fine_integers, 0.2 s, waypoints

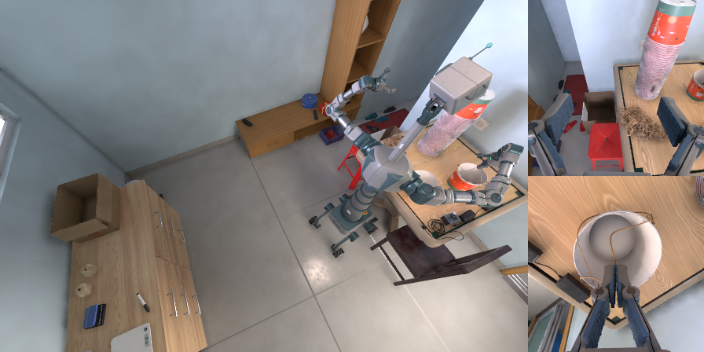R 606 -291 1030, 8 10 -99, 68 72 13, 0. L 337 394 1348, 91 -23 -35, -25 -97 -2, 96. Base. Camera -950 -280 2314, 21 47 -86, 86 -51 -6
60599,-29135,102987,11477,28735,1885,2,33691,39357,134759,24653,-3324,17064,9600,0,0,0

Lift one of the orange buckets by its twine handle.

61126,-29222,102058,13033,28354,1902,8,33724,39346,134754,24672,-3345,17065,9600,4,13,2
